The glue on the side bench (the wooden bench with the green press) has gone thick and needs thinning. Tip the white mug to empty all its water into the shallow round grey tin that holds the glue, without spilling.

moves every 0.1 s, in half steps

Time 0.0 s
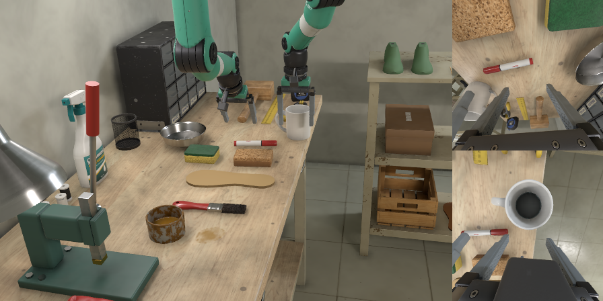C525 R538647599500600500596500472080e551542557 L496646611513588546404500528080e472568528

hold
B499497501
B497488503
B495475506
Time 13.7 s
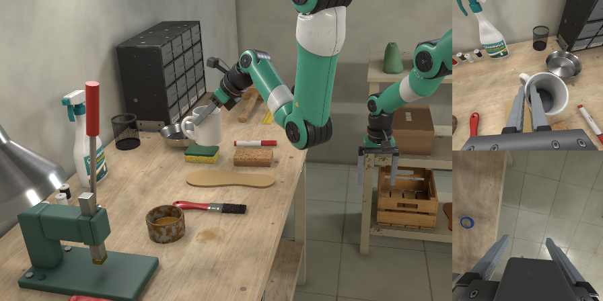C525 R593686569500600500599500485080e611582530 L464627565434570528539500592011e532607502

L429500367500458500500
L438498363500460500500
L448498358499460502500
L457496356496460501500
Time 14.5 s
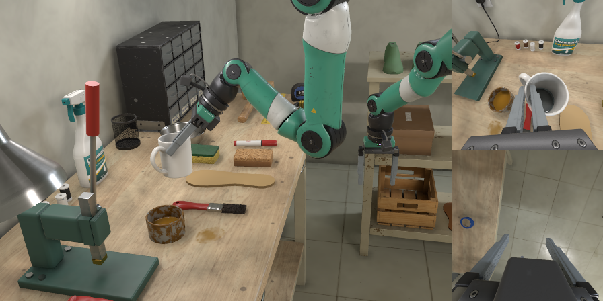C525 R593686569500600500599500485080e611582530 L450626520429570493496506600011e538608493

L504486345475458498500
L510484345472460496500
L515484348470462495500
L517484356468464493500
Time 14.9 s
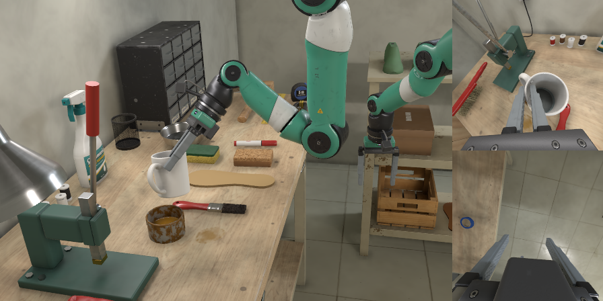C525 R593686569500600500599500485080e611582530 L452623491437568463471524593011e540608492

L518488368465468490500
L518492385464470486500
L515498410463478484500
L509504436466484486500
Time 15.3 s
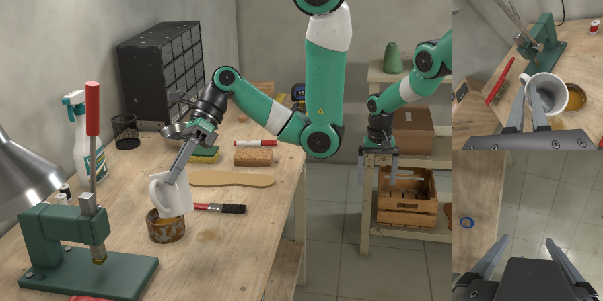C525 R593686569500600500599500485080e611582530 L455622474449564443460542582011e538608493

L504506464471492489500
L501506485479496491500
L498502499488500495500
hold
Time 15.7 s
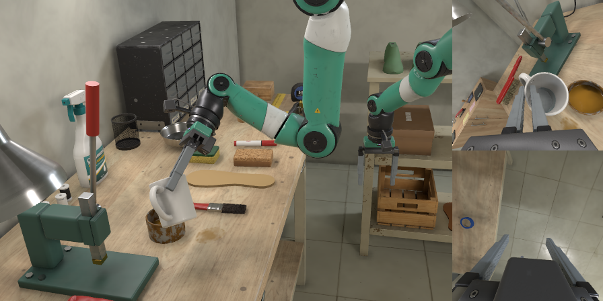C525 R593686569500600500599500485080e611582530 L456623469455558432461555573011e537608493

hold
hold
L499502502496500499500
L499504502489500496500
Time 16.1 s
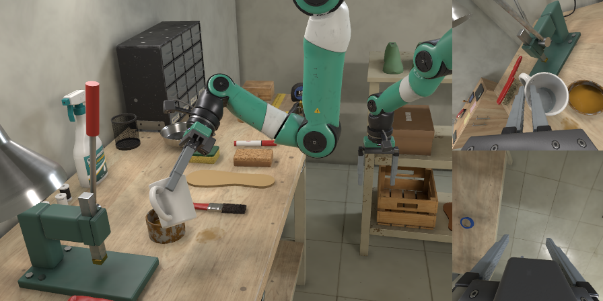C525 R593686569500600500599500485080e611582530 L456623469455557431461557573011e536608493

L495512505479500491500
L494518508472502486500
L490526511467504483500
L489530513465506482500
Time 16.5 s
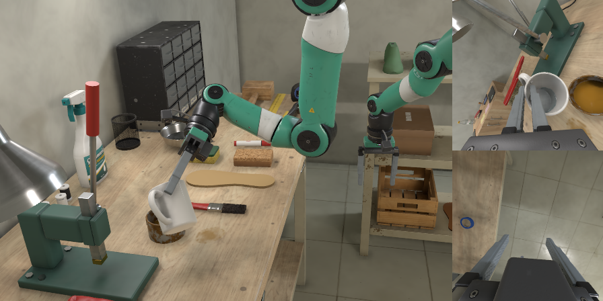C525 R593686569500600500599500485080e611582530 L454627470458549423467571563011e534608495

L489528513465506482500
L489524513467506483500
L489518515470506487500
L491514513474506488500
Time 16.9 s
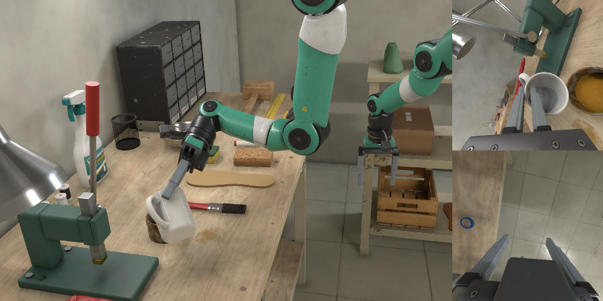C525 R593686569500600500599500485080e611582530 L453631472460538417475583550011e530608497

L491508513477506489500
L492506510479504491500
L492502510482504492500
L492502510482504494500
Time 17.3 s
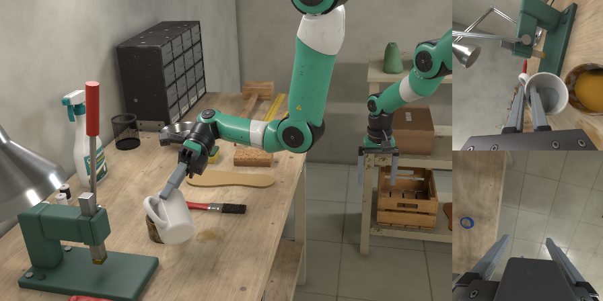C525 R593686569500600500599500485080e611582530 L451632474459529413482590539011e528607499

L494498510482506494500
L494498510482506492500
L494496510482506492500
L492498510482504494500
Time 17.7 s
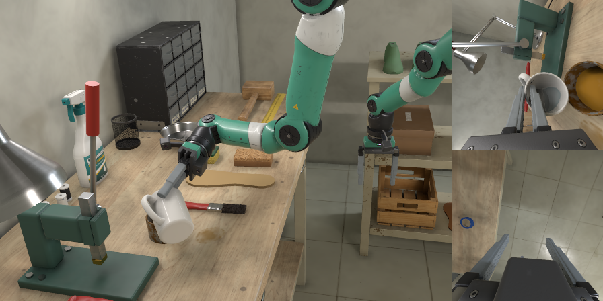C525 R593686569500600500599500485080e611582530 L450632476458522412487595529011e526607500

R498500500 L492498510482506494500
L492498510482506494500
L492496510482506494500
L492494510480506494500
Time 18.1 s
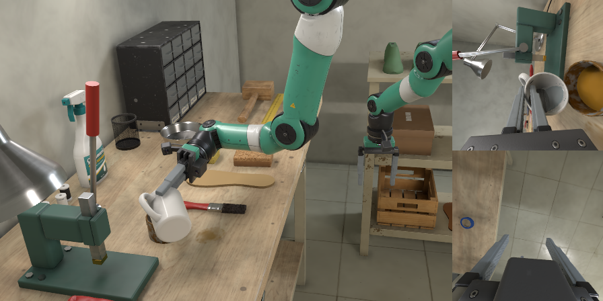C525 R593686569500600500599500485080e611582530 L449632478455514412491598520011e525606502

L495494512480506494500
L495494512482506494500
L495494512482506494500
L493494512482506494500
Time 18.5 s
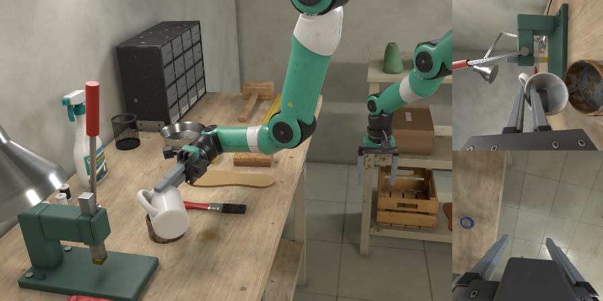C525 R593686569500600500599500485080e611582530 L448631479453507412495599511011e523606503

L493494512480508494500
L495494512480508494500
L495494512481508496500
L495494512481508496500
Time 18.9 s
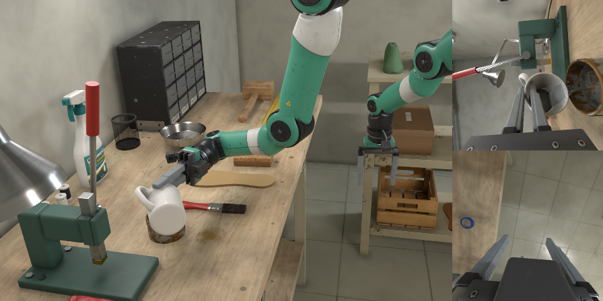C525 R593686569500600500599500485080e611582530 L447630482449498414498600499011e523606504

L493494514481508496500
L493496514478510495500
L494496516476510495500
L494496516474512496500
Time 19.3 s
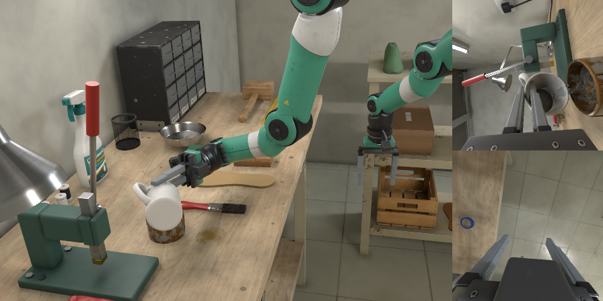C525 R593686569500600500599500485080e611582530 L446630484444489418501599487011e522605505

L494496518474512496500
L494496518474512496500
L496496517476510495500
L497496513483508498500
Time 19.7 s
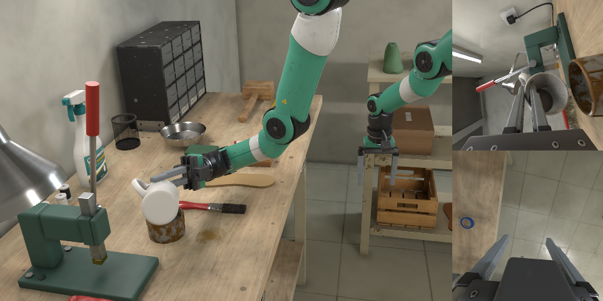C525 R593686569500600500599500485080e611582530 L445629487438479424502596472011e521605506

L500498508489504498500
hold
hold
hold
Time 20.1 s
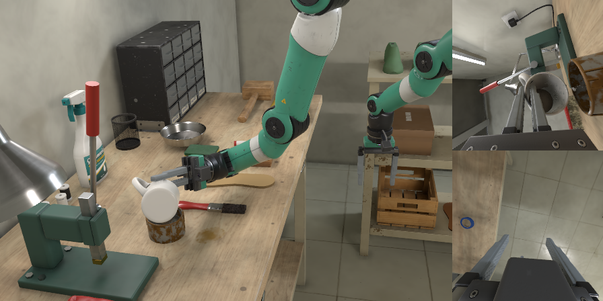C525 R593686569500600500599500485080e611582530 L445629488437478426502595470011e520605507

hold
hold
L498496499
hold
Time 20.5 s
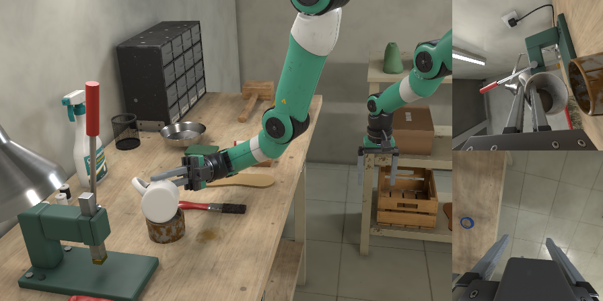C525 R593686569500600500599500485080e611582530 L445629488437478426502595470011e520605507

hold
hold
hold
hold
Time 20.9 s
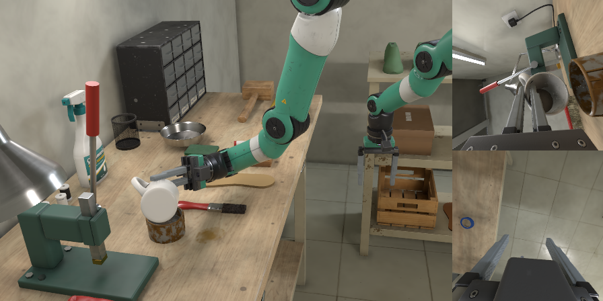C525 R593686569500600500599500485080e611582530 L445629488437478426502595470011e520605506

hold
hold
hold
hold
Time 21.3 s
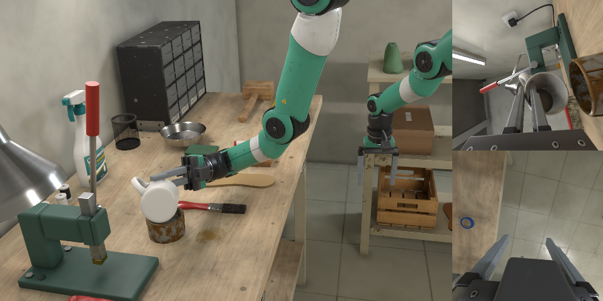C525 R593686569500600500599500485080e611582530 L445629488437478426502595470011e520605506

hold
hold
hold
hold
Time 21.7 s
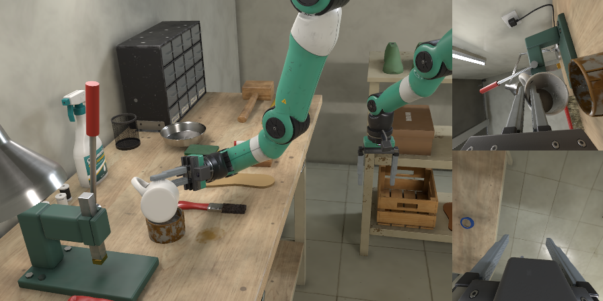C525 R593686569500600500599500485080e611582530 L445629488437478426502595470011e520605506

hold
L501498496504498501500
L502500491511494504500
L506500480524488505500
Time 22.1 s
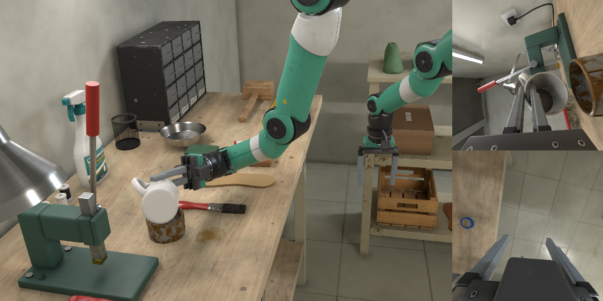C525 R593686569500600500599500485080e611582530 L445629487438480424502597474011e521605506

L508502473532484507500
L510504471539482507500
L511506471541482509500
L511508471542482511500
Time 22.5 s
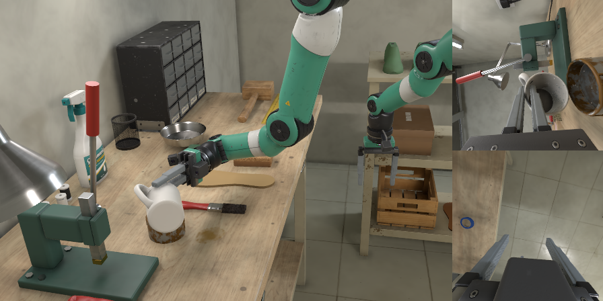C525 R593686569500600500599500485080e611582530 L447630482447497415499600497011e522606504

L513508470542482511500
L516508472542482513500
L515506476543484515500
L514500482543486516500
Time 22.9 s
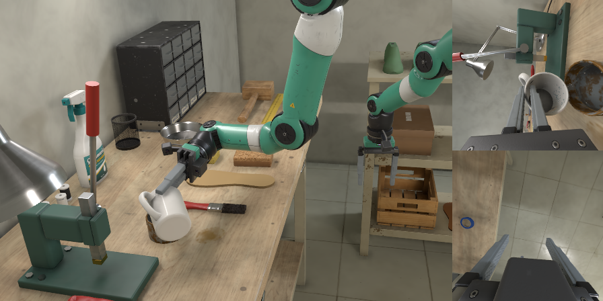C525 R593686569500600500599500485080e611582530 L449632477456516412490597522011e525606502

L513492493543490516500
L511472520543496515500
L508456550543504515500
L502444586541512515500
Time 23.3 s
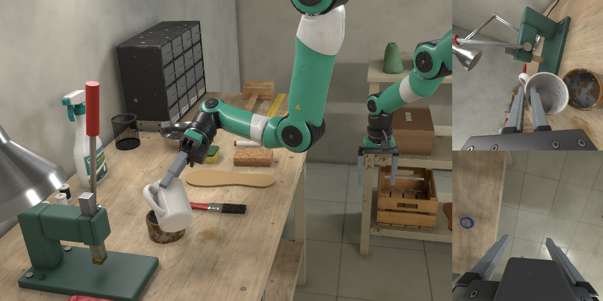C525 R593686569500600500599500485080e611582530 L451628480456532416482588543011e528607500

L499444609541516515500
L498456630538522513500
L501470642535526510500
L504484647535530508500
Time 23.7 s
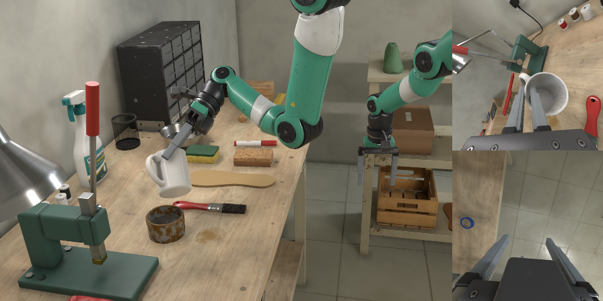C525 R593686569500600500599500485080e611582530 L451620503443548433483572567011e527607503

L509494650532534507500
L513500651532536505500
L518504654532538503500
L526504652531538499500
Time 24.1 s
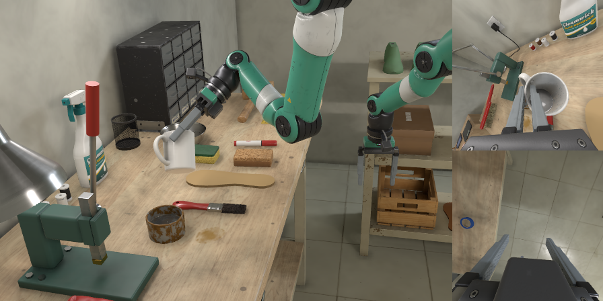C525 R593686569500600500599500485080e611582530 L453620528430556457496558581011e527606508

L532504651531540499500
L541506644528540497500
L547506643528542495500
L555508637525542494500
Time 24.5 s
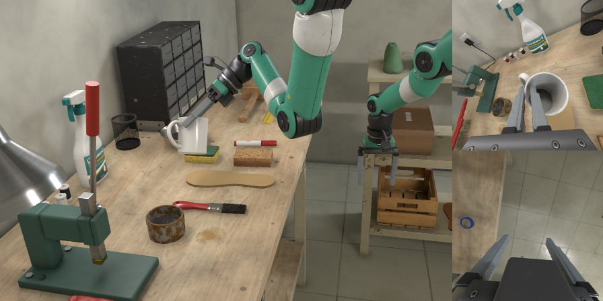C525 R593686569500600500599500485080e611582530 L460621552424563484517544588011e529605512

L563508635525542492500
L570510629525542492500
L577510625524542490500
L586510619522544489500
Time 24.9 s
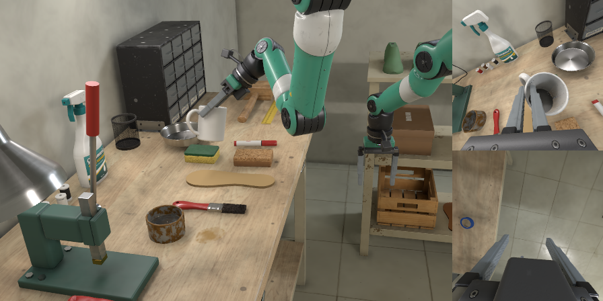C525 R593686569500600500599500485080e611582530 L471623573427567511540530587011e531605514

L593510615521544487500
L603510611520544487500
L608510608519544485500
L617512602519544485500
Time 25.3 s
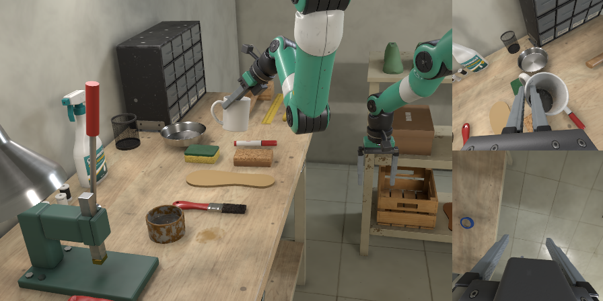C525 R593686569500600500599500485080e611582530 L488625592438570536562516576011e534605515

L622512596517542484500
L626516589514542482500
L629518584512540483500
L631526574509538486500
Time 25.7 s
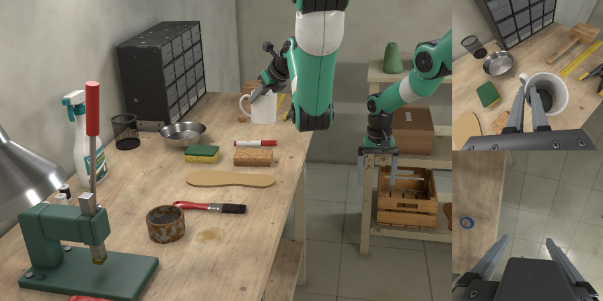C525 R593686569500600500599500485080e611582530 L508628607455571554579504561011e537604516

L629538566506534490500
L617558552503528495500
L600576542503522497500
L568582525501516498500
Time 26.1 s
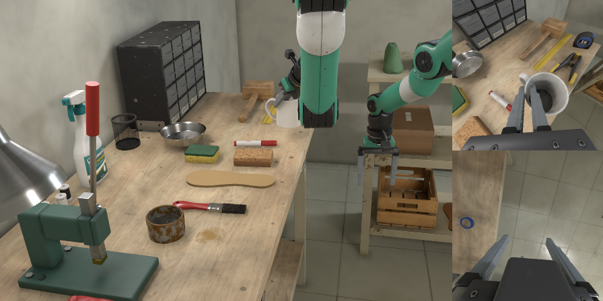C525 R593686569500600500599500485080e611582530 L527637616466571562588500548011e540604518

L536576512
L513558503
L502540500
L500520500500500500500
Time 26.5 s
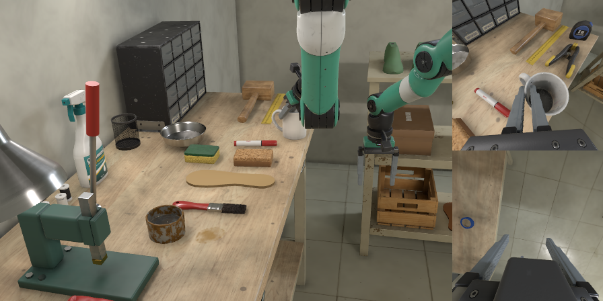C525 R593686569500600500599500485080e611582530 L530646617469571563589499545011e541604518

hold
hold
hold
L500508498500498502529
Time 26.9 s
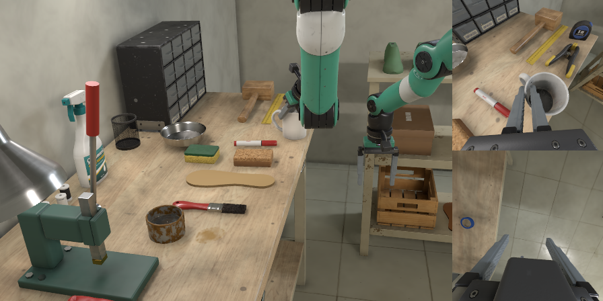C525 R593686569500600500599500485080e611582530 L530646617469571563589499545011e541604518

hold
hold
L500506500501500504500
hold
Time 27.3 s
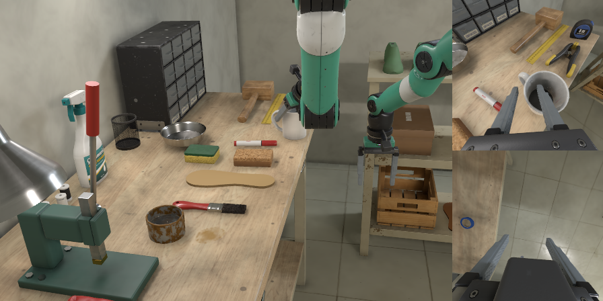C525 R593686569500600500599500485080e611582530 L530647617468571563589499545040e541604518

L500500500
L501496498
L502488493
L507476486
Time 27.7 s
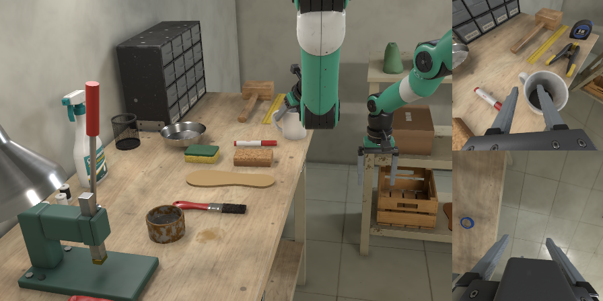C525 R593686569500600500599500485080e611582530 L530647616468570563589500545040e541604517

L510460475
L516442465500500500540
L520426456
L523418451
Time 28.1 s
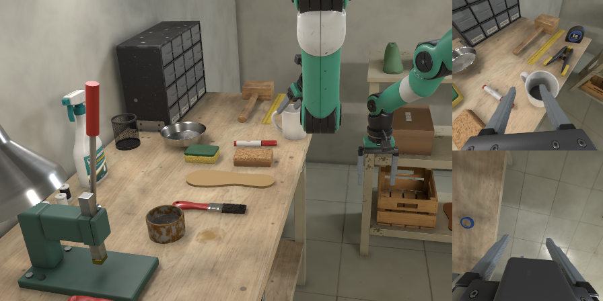C525 R593686569500600500599500485080e611582530 L533638611468570564589500545051e541605514

L525414449
L523418449
L522424454
L518438463
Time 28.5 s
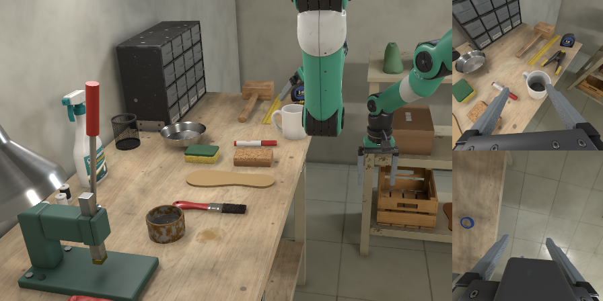C525 R593686569500600500599500485080e611582530 L537623602468570564589500545080e542606511

L512456474
L507474486
L502488493
L501496498
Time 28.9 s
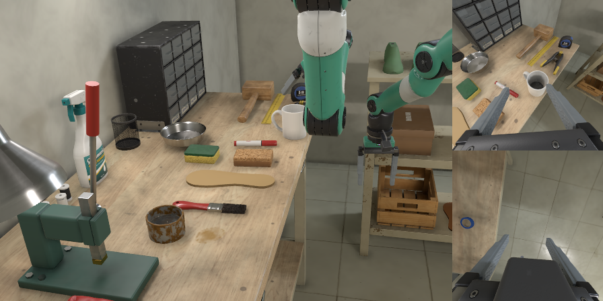C525 R593686569500600500599500485080e611582530 L538618599468570563589500545080e543606511

hold
hold
hold
hold
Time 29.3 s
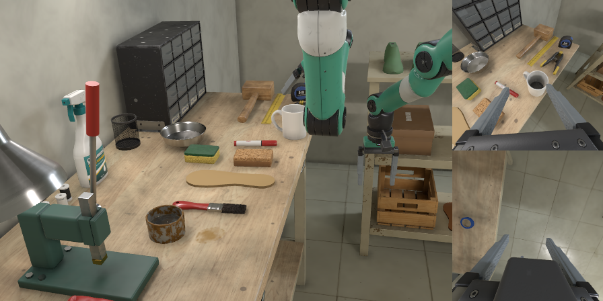C525 R593686569500600500599500485080e611582530 L538618599468570563589500545080e543605511

hold
hold
hold
hold
